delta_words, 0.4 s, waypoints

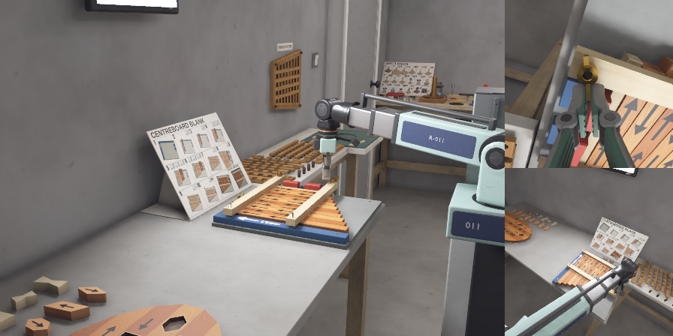R 250 496 1772, 0 100 0, -5 0 -100, 3. Base. Camera 1440, 0 26 97, 100 0 0

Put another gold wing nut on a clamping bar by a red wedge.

R right 1 down 1 away 3 cw 5 open 15 B500500500
